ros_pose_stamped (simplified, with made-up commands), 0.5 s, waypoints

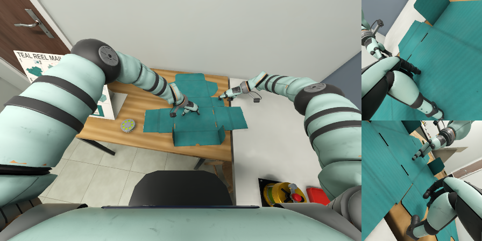R 578 -255 21, 16 22 -96, -10 97 21, 25, tips 13 13 91, 13 65 91, 5 37 62. L 487 -59 12, 9 0 -100, -6 100 0, 55, tips 12 7 104, 12 -85 105, 5 -37 62. Base. Head 0 53. Camera 122 -1 579, 50 0 -87, 0 -100 0
right_pose: {position: {x: 0.5784, y: -0.2545, z: 0.0209}, orientation: {x: -0.039, y: 0.990, z: 0.109, w: 0.084}}
right_gripper: {position: 0.0248}
right_thumb: {thumb_x: 0.0132, thumb_y: 0.0134, thumb_z: 0.0907}
right_index: {index_x: 0.0134, index_y: 0.0650, index_z: 0.0913}
right_middle: {middle_x: 0.0052, middle_y: 0.0366, middle_z: 0.0624}
left_pose: {position: {x: 0.4874, y: -0.0588, z: 0.0120}, orientation: {x: -0.029, y: 0.998, z: 0.001, w: 0.047}}
left_gripper: {position: 0.0548}
left_thumb: {thumb_x: 0.0119, thumb_y: 0.0067, thumb_z: 0.1043}
left_index: {index_x: 0.0122, index_y: -0.0848, index_z: 0.1052}
left_middle: {middle_x: 0.0052, middle_y: -0.0366, middle_z: 0.0623}
base: {forward: 0.0000, left: 0.0000, turn_left: 0.000}
head: {pan: -0.002, tilt: 0.932}

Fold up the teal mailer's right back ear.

right_pose: {position: {x: 0.5801, y: -0.2542, z: 0.0186}, orientation: {x: -0.039, y: 0.990, z: 0.109, w: 0.083}}
right_gripper: {position: 0.0249}
right_thumb: {thumb_x: 0.0131, thumb_y: 0.0133, thumb_z: 0.0907}
right_index: {index_x: 0.0131, index_y: 0.0649, index_z: 0.0914}
right_middle: {middle_x: 0.0052, middle_y: 0.0365, middle_z: 0.0624}
left_pose: {position: {x: 0.4873, y: -0.0576, z: -0.0006}, orientation: {x: -0.029, y: 0.999, z: 0.003, w: 0.045}}
left_gripper: {position: 0.0533}
left_thumb: {thumb_x: 0.0148, thumb_y: 0.0057, thumb_z: 0.1044}
left_index: {index_x: 0.0142, index_y: -0.0858, index_z: 0.1042}
left_middle: {middle_x: 0.0052, middle_y: -0.0366, middle_z: 0.0616}
base: {forward: 0.0000, left: 0.0002, turn_left: 0.000}
